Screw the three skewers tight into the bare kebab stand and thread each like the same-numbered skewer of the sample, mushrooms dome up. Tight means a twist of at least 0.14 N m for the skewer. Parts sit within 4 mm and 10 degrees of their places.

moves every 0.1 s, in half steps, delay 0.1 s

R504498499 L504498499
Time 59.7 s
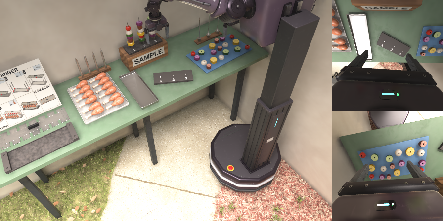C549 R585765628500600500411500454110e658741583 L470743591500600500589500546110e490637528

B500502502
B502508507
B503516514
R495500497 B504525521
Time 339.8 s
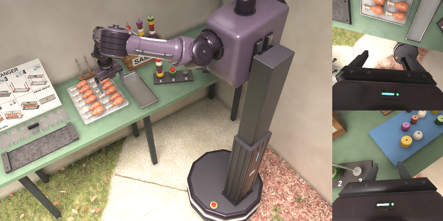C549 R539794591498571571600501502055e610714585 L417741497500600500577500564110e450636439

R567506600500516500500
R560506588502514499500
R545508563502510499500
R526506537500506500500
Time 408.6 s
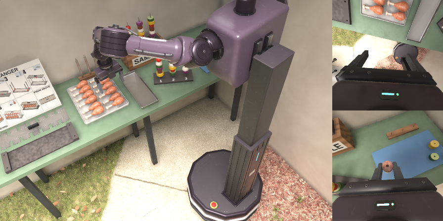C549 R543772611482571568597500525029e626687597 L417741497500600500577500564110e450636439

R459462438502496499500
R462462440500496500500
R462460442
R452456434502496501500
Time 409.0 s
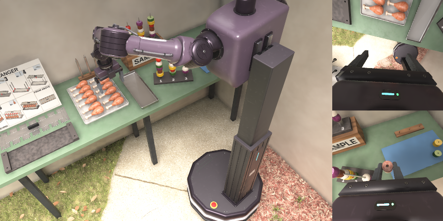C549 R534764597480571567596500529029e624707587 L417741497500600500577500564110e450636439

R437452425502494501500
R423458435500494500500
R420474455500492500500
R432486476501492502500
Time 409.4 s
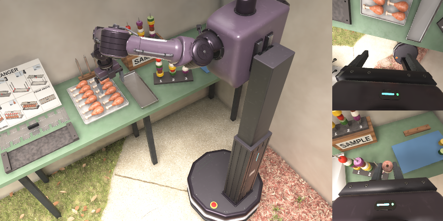C549 R519755582477571567595500533029e614726571 L417741497500600500577500564110e450636439

R457496493501494502500
R481500499
R498500499500498500500
hold
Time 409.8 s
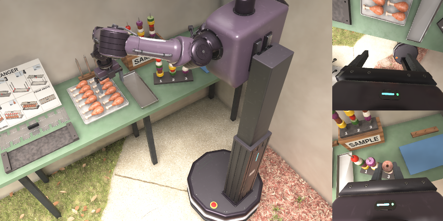C549 R510755581474570566593500536029e604727571 L417742497500600500577500564110e450636439

hold
R500500506
R496504517
R495508528
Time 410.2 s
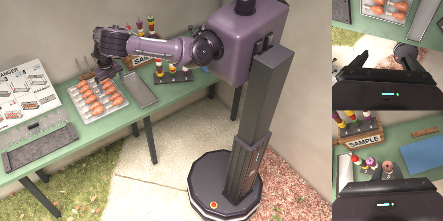C549 R510755581474570566593500536029e603727571 L417741497500600500577500564110e450636439

R495512530
R499522519498500501500
R502530506
R502546501
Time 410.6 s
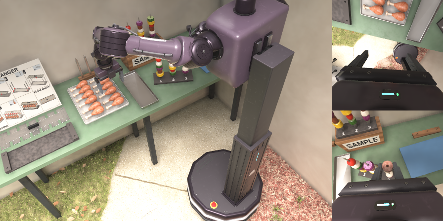C549 R508759587474571566593500536029e603723576 L417741497500600500577500564110e450636439

R501562498
R501578498
R503588497
R503584497
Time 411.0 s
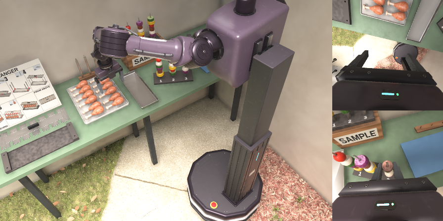C549 R508774587475570566593500536029e597714585 L417741497500600500577500564110e450636439

R504572499
R504546499
R504522499
R504508499
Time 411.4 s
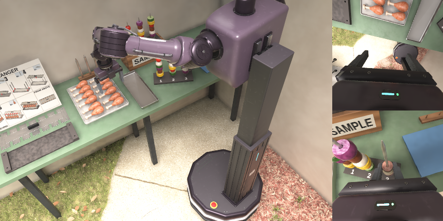C549 R508788587474571566593500536028e589707589 L417742497500600500577500564110e450636439

hold
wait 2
R504498499500500500516
hold
hold
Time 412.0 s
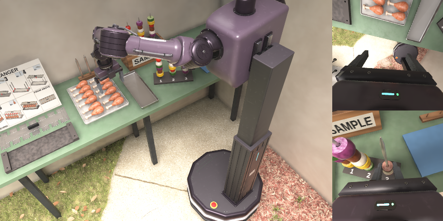C549 R508789587474571566593500536028e588707589 L417741497500600500577500564110e450636439

hold
hold
hold
hold
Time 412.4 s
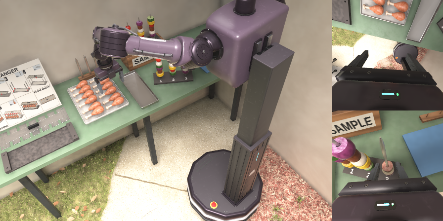C549 R509789587474571566593500536044e589707589 L417741497500600500577500564110e450636439

hold
R507494486
R515490469
R529484453
R546482445500502500500
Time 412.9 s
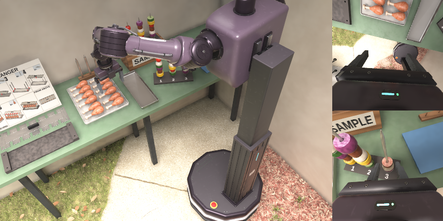C549 R510787582474571566593500536044e590708588 L417742497500600500577500564110e450636439

R568488460500506500500
R590498487502510499500
R604508525502514501500
R609512554501516502500
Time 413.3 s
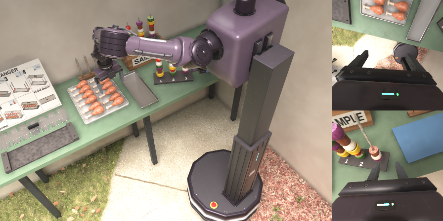C549 R527786576478571567595500531044e600712587 L417741497500600500577500564110e450636439

R606512574500514500500
R602512581499514498500
R600512584500514500500
R602512581500514500500
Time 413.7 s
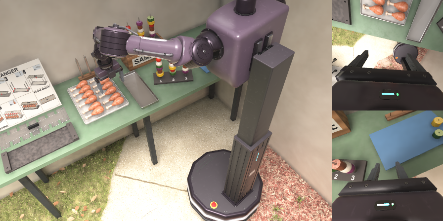C549 R550788593485571569598501520044e611698596 L417741497500600500577500564110e450636439

R602510583499516498500
R602512581499516498500e522434513
R593512573500512500500e558456500
R585508565500510500500e595482484
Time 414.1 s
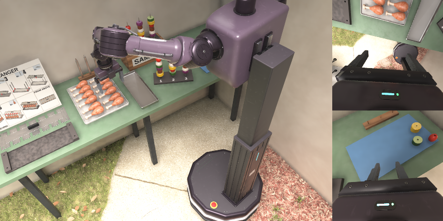C549 R571791611493571570600500509044e613679602 L417742497500600500577500564110e450636439

R585508565500512500500e594500474
R593510571500512500500e585500470
R597510578500512500500e580502465
R600510582500514500500e576506460
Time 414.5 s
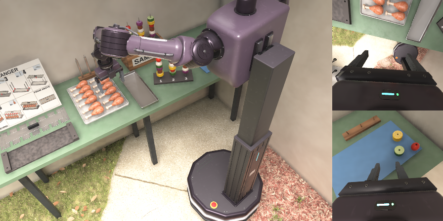C549 R590793627500571570600500500044e633676597 L417741497500600500577500564110e450636439

R597510580500514500500e562510461
R589512572502512499500e540510471
R575510559502510499500e519508485
R551508538500506500500e507506494
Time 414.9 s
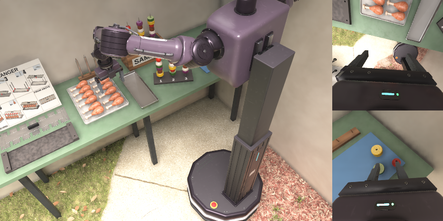C549 R610796644507571571600500490044e647678589 L417741497500600500577500564110e450636439

R526506520500504500500
R510502506
R502498499
hold
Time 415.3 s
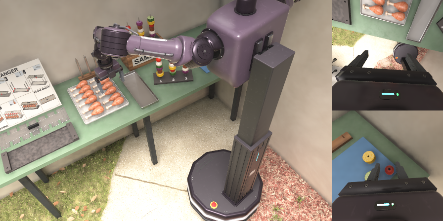C549 R616798649509571570599500488044e648679588 L417741497500600500577500564110e450636439

hold
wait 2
R499498498
R497498497
hold
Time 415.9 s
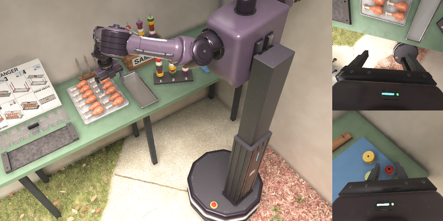C549 R616797649509571570599500488044e648679588 L417741497500600500577500564110e450636439

hold
hold
R506508498
R508520498
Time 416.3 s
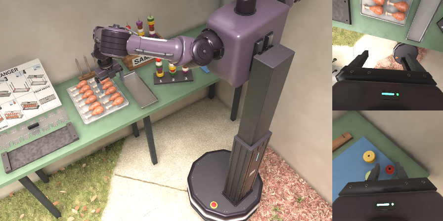C549 R615798649509571570599500488044e648679588 L417741497500600500577500564110e450636439

R506532498
R506540498
R503532497e484528502
R501518498
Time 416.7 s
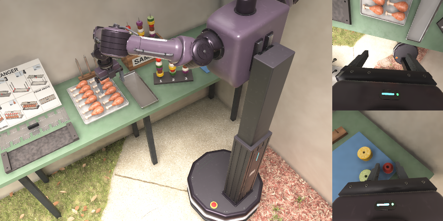C549 R616805649509571570599500488044e644683590 L417741497500600500577500564110e450636439

hold
hold
R501498498500500500480
hold
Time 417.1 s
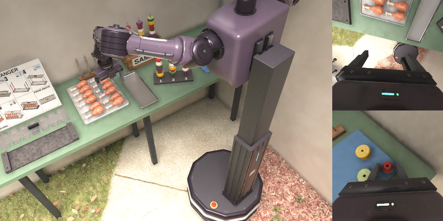C549 R617807649509571570599500488044e643685589 L417741497500600500577500564110e450636439

hold
hold
hold
hold
hold
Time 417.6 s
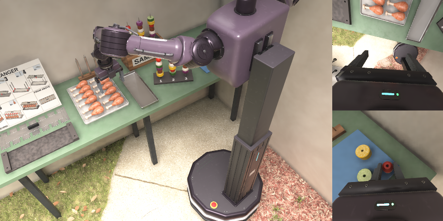C549 R616807649509571570599500488031e643685589 L417741497500600500577500564110e450636439

hold
R501486498500500500493
R499470496500500500504
R487454489500498500500
R471442476500496500500
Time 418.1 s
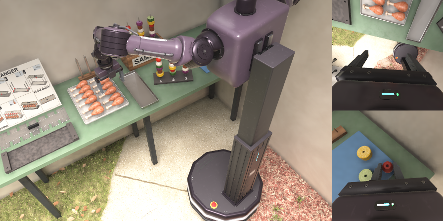C549 R616804648509571570599500488030e645683589 L417741497500600500577500564110e450636439

R446440458500494500500
R423446443500492500500
R409450435500490500500
R401452430500488500500
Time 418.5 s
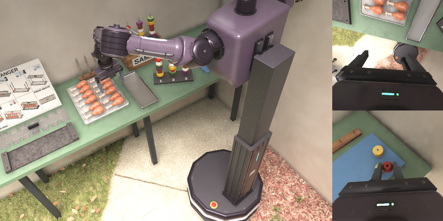C549 R605792640506571570600500492030e650677586 L417741497500600500577500564110e450636439

R401454428500488500500
R401454428502490501500e472510520
R402454426501490502500e464516522
R405454429500490500500
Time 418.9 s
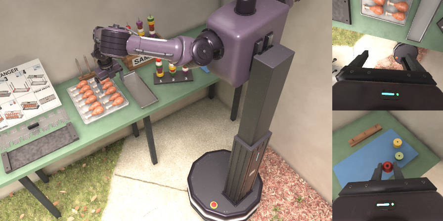C549 R583781624499571571600500501030e647678588 L417741497500600500577500564110e450636439

R418462437500490500500
R430468446500492500500
R436470451500492500500
R436470451500492500500
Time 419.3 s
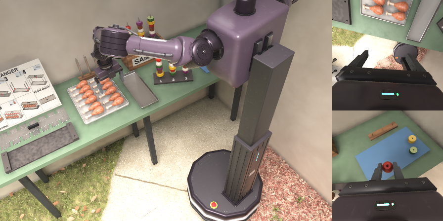C549 R563772610494571570600500508030e641687590 L417741497500600500577500564110e450636439

R429464450502492499500
R426462445500492500500
R414456438501490502500
R404454434502490501500
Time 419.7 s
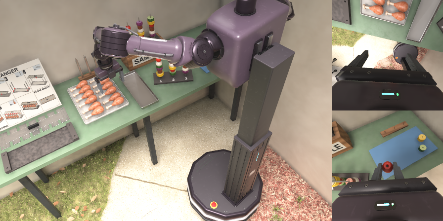C549 R548765599490571569599500515030e636707582 L417741497500600500577500564110e450636439

R399456435502488499500e408564478
R398464442500484500500e405546483
R402476457501480502500
R416488472501480502500
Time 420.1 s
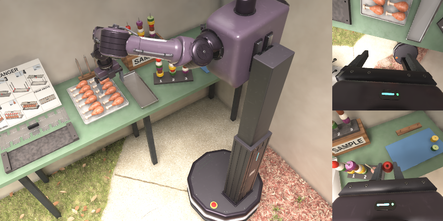C549 R525756584483571569597499524030e618721576 L417741497500600500577500564110e450636439

R443494486499484502500
R467498494498488501500
hold
R500498500
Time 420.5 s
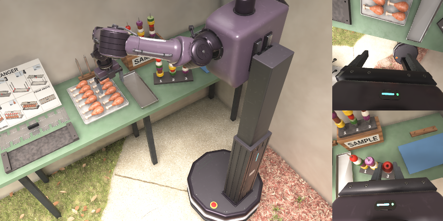C549 R511754580475571566593500536030e606723576 L417742497500600500577500564110e450636439

hold
hold
hold
hold
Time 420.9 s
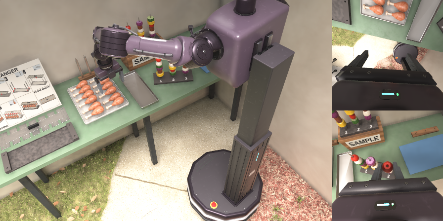C549 R510754580474571566593500536030e606723576 L417741497500600500577500564110e450636439

R506500500
R507500502
hold
hold
